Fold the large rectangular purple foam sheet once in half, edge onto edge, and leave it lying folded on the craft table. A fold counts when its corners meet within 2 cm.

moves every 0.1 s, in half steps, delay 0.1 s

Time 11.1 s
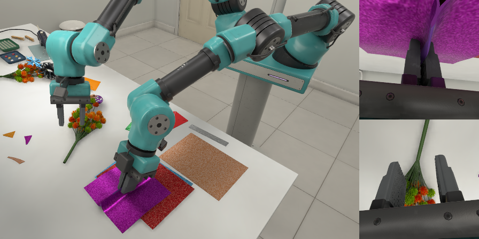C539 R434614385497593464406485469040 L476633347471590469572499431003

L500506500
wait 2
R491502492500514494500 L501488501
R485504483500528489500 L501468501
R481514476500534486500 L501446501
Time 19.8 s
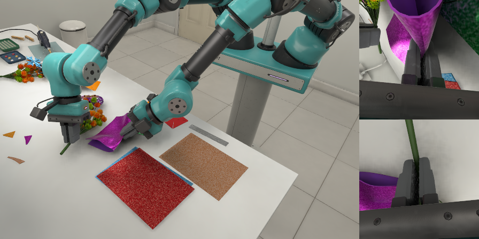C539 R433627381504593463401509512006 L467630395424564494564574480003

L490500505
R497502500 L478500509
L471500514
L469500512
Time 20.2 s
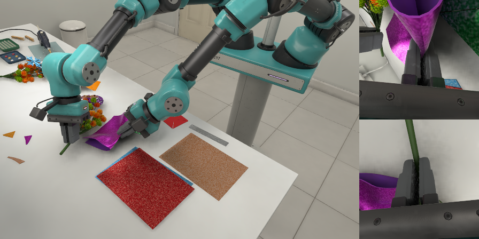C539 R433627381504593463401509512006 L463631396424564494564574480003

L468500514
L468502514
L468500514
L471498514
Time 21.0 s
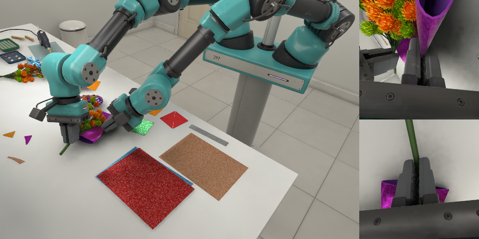C539 R433627381504593464401509511006 L451631401424564494564574480003

R500510500508500500500
R500512500510500501500
R501510501509500503500
R501508501507500501500
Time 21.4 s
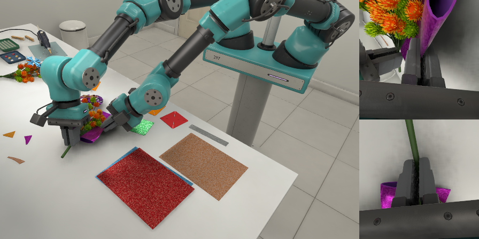C539 R433629381504595470401508511006 L451631401424564494564574480003

R500506500
R500504500
hold
hold
L503494497500500500516
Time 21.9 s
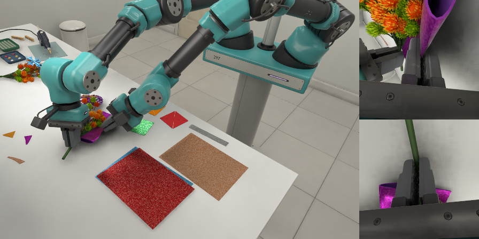C539 R433630382504596472401507511006 L451631401424564494564574480003

L508490494500500500533
L513486493
L513486493501500501535
L513486493
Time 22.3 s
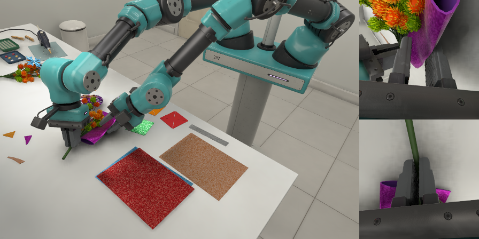C539 R433630382504596472401507511006 L452629400424564494564574480026

L515488492
L529484486
L543480480
R500498497497500500500 L556468476
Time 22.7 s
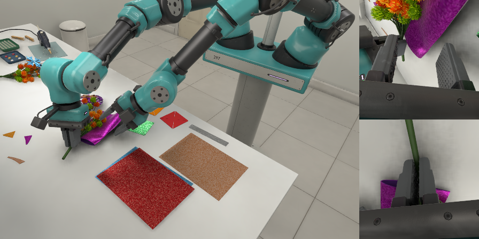C539 R433630382504596472401507511006 L456626398423564494564574480052

R500496497496500499500 L560454474
R500494497494500497500 L559442473
R500494500494500497500 L555434477
L550430479
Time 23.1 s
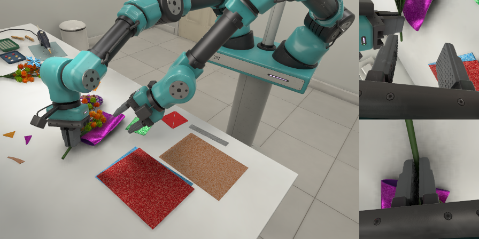C539 R433630381505595470401508511006 L469616393423564494564575480052

R500498500497502500510 L543432480
R500500500500500500508 L534442485
R500500500500500500524 L525458491
L514478494
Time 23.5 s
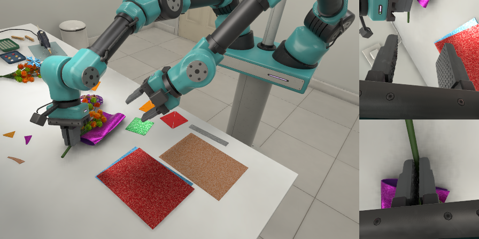C539 R433629381505595468401509511006 L478602389423564494564575480052

hold
hold
L499500501
hold
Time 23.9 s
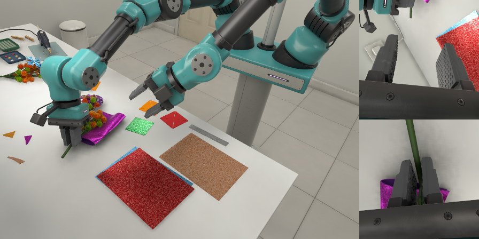C539 R433629381505595468401509511017 L480599388423564494564574480052

hold
hold
R499496501
R499480501
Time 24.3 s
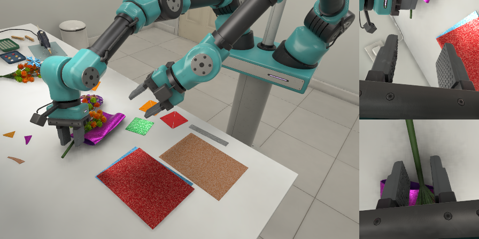C539 R433629381505595468401509511030 L480599388423564494564574480052

R496460502
R494444503
R487440507500500500530
R478444515
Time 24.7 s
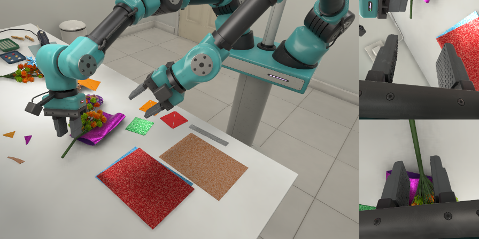C539 R432620382505595468401509511030 L480599388423564494564575480052

R468456522
R464474524
R467488521
R481498512
